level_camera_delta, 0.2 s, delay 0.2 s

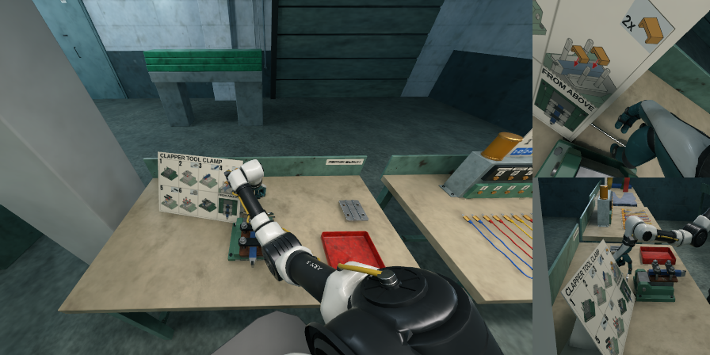R -61 626 550, -4 94 -34, 12 34 93, 26, tips 15 27 124, 24 67 125, 6 67 126, -10 40 66, -21 39 60. Base. Camera 1568, 0 65 76, 100 0 0

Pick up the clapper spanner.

R501506501500500500501t500500500i500501500m500500500r500500500l500500500 B500500500
